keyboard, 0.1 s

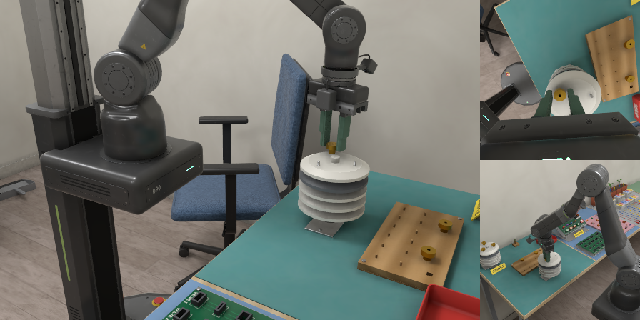R 189 321 852, 0 100 0, 67 0 -74, 30. Base. Camera 480, 0 39 92, 100 0 0

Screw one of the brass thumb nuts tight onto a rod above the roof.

> q12
